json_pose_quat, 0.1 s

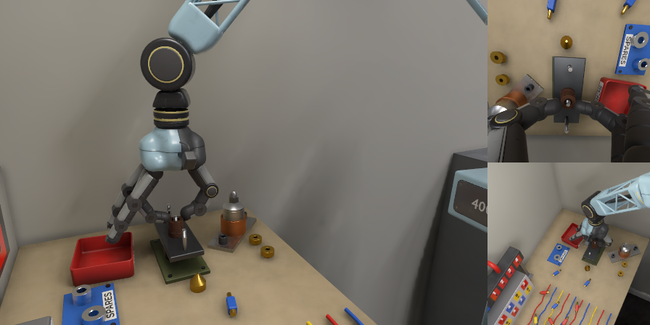R 635 -275 80, 2 1 -100, 99 16 3, 19, tips 0 -23 158, 30 111 168, 0 19 160, -30 105 171. Camera 666 325 368, -25 -92 -29, -97 26 0
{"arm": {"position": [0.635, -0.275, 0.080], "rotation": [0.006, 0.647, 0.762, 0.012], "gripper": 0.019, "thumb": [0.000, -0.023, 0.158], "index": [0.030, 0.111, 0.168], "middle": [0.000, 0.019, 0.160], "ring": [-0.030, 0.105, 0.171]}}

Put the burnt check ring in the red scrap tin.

{"arm": {"position": [0.635, -0.275, 0.099], "rotation": [0.007, 0.649, 0.761, 0.015], "gripper": 0.004, "thumb": [0.000, -0.018, 0.156], "index": [0.030, 0.105, 0.171], "middle": [0.000, 0.012, 0.157], "ring": [-0.030, 0.098, 0.175]}}
